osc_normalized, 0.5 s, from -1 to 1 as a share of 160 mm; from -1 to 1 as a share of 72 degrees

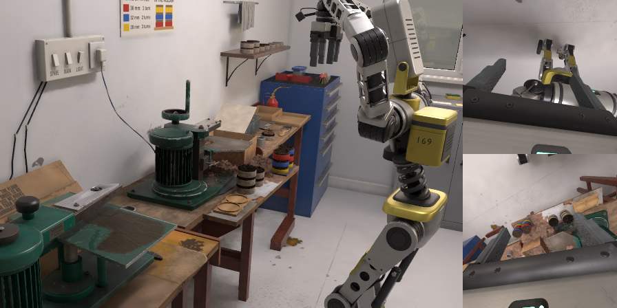R 343 -25 1324, 0 0 -100, 0 100 0, 110. L 248 237 1345, 0 0 -100, 0 -100 0, 110. Base. Camera -417 1696 1518, 54 -79 -30, -82 -57 5

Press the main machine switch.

[0.001, 0.008, -0.002, 0.000, 0.000, 0.000, -1.00, -0.007, 0.005, 0.000, 0.000, 0.000, 0.000, -1.00, 0.243, -0.002, 0.003]
